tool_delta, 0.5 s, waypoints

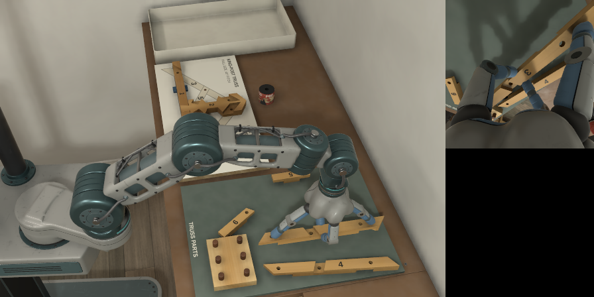R 223 1045 706, 0 100 0, 16 0 -99, 20, tips 0 -20 155, 117 0 144, 0 19 155, -117 0 143. Base. Camera 1115, -1 73 68, 100 2 0

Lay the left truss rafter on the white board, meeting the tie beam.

R449354478500500439485t500516492i494500504m500474484r507500505 B500500500
